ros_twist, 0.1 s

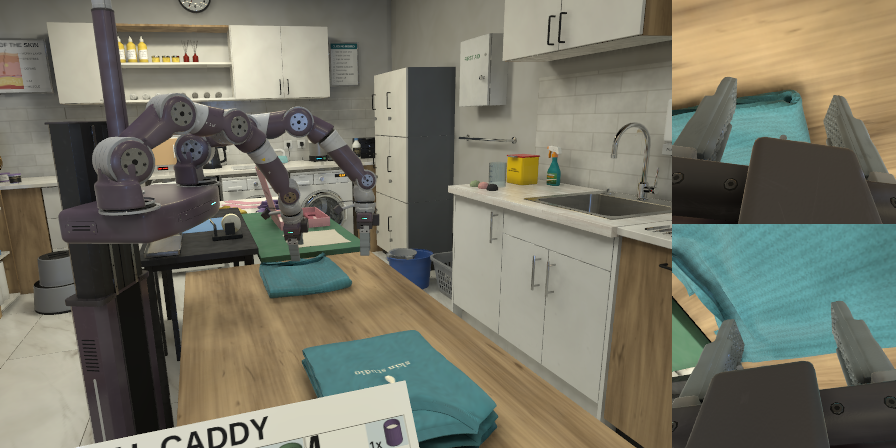R 336 284 927, -1 40 -92, 4 -92 -40, 75. L 558 295 924, 0 -8 -100, 3 -100 8, 75. Base. Camera 665 -1161 1346, -13 97 -22, 99 13 -4

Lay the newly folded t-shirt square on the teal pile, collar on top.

right_twist: {linear: {x: -0.018, y: -0.071, z: -0.002}, angular: {x: 0.04, y: 0.00, z: 0.18}}
right_gripper: {position: 0.075}
left_twist: {linear: {x: -0.032, y: -0.026, z: -0.004}, angular: {x: 0.29, y: 0.05, z: 0.22}}
left_gripper: {position: 0.075}
cmd_vel: {linear: {x: 0.000, y: 0.000}, angular: {z: 0.00}}
